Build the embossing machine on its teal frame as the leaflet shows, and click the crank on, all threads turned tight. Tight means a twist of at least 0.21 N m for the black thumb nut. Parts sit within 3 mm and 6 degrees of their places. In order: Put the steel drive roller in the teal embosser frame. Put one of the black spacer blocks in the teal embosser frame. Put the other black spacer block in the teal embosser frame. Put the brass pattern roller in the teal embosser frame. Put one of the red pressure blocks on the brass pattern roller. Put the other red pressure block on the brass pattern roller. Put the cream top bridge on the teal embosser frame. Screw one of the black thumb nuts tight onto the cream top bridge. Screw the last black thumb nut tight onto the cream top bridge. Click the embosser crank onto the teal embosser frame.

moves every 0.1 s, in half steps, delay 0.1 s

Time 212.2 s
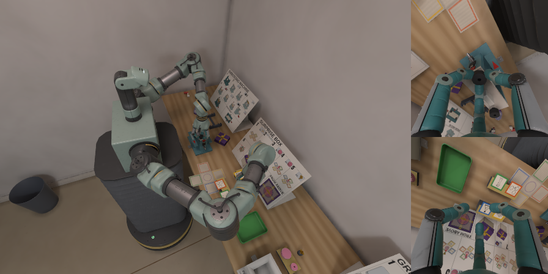C548 R558697353500600500471500596044t500470646i526515647m474515647e516638295 L503714441500600500405501468019t500518645i515489645m486491645e486631505

L494496502500504500500
L494496502500526500500i467525470
L494494502500552500500
L494494502502572499500
L494496502502576499500
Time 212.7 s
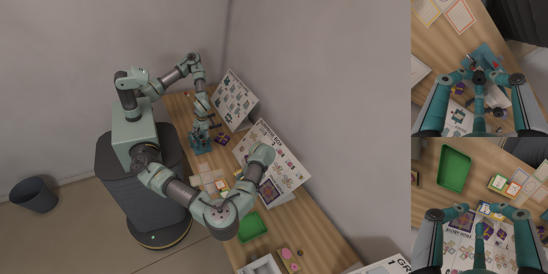C548 R558697353500600500471500596044t500470646i526515647m474515647e516638295 L503714441501600500401501486019t500518645i515489645m486491645e486630505

L494496502502556499500
hold
hold
hold
hold
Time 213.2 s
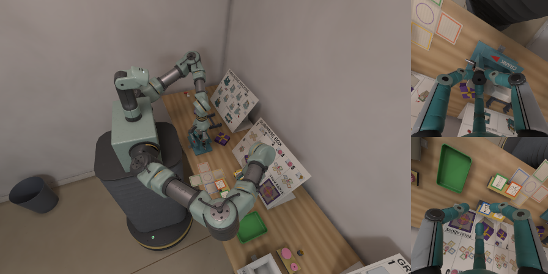C548 R558697353500600500471500596044t500470646i526515647m474515647e516638295 L503714441501600501401501517019t500518645i515489645m486491645e486629504

L494494502501526502500
L494494502501554502500
L494496502501576502500
L494496502500576500500i467526470
L492494502500554500500
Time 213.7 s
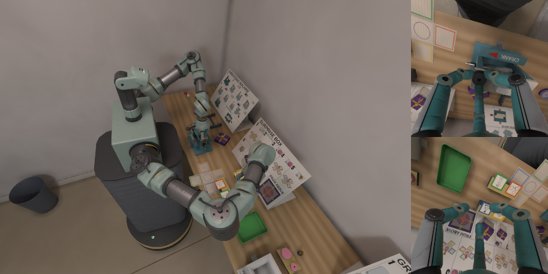C548 R558697353500600500471500596044t500470646i526515647m474515647e516638295 L503714441500600500411500546019t500518645i515489645m486491645e486628503

hold
hold
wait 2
Lt500485493i481514488m518510489
Lt500501500i499500500m501500500
L492496502500496500500t500502500i501500500m499499500
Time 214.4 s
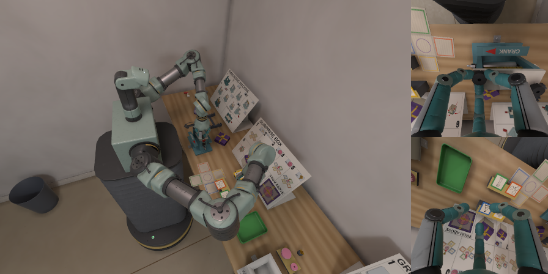C548 R558697353500600500471500596044t500470646i526515647m474515647e516638295 L503714441501600500421500561020t500518645i515489646m485491645e486627503

L494496502500486500500t500503500i502500500m499499500
L496498501500452500500t500503500i503500499m498499499
L497498503500414500500t500502500m499500499e502506501
L497498503500384500500
L499498502499374498500m500501499
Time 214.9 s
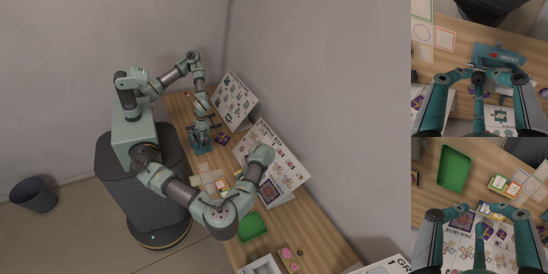C548 R557697353500600500471500596044t500470646i526515647m474515647e516638295 L503714441500600500403500525028t500522645i519487646m482488645e486628504

L498498501499372498500
L498498501499372498500
L496498501500372500500i500499500m499500500
L498498501499372498500t500502501i502500501m497499502
L496498501499372498500t500503501
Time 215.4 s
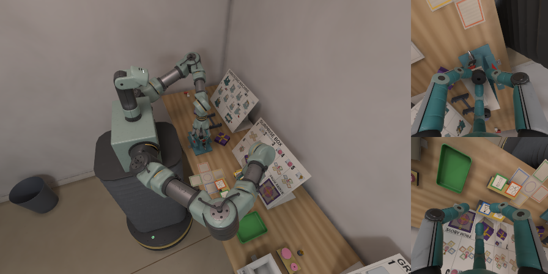C548 R557697353500600500471500596044t500470646i526515647m474515647e516638295 L503714441500600501423501436029t500522645i520487646m482488645e487632505

L496498501499380498500t500502501m496499502
L497498503499416498500t500501500i501500500
L496498501498456501500t500501500i501500500
Li501500500
L498498501i501500500
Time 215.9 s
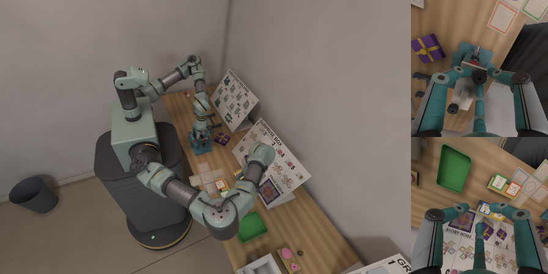C548 R557697353500600500471500596044t500470646i526515647m474515647e516638295 L503714441500600500470500405034t500525646i522487646m478487647e487635506

hold
Lt500497500i497502500m504502500
Lt500496500i496502500
L496498501500502500500i496502500m505503500
L496498501500504500500t500496501i496502500m505503500
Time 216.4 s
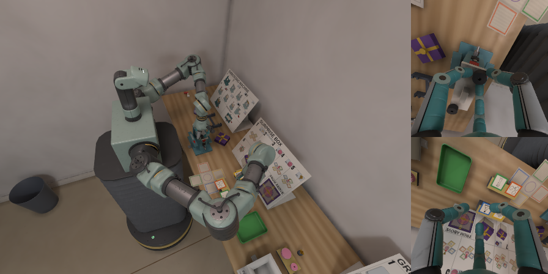C548 R557697353500600500471500596044t500470646i526515647m474515647e516638295 L503714441500600500469500405027t500522646i519489646m482489647e487635506

L496498501500510500500t500501500i496503500
L496498501500530500500t500490495i486508493m513508492
L496498501500554500500t500478488i473516481m526515481
L496498501500570500500t500471482i465520470m534519470
L496496501500578500500i466521470m534517471
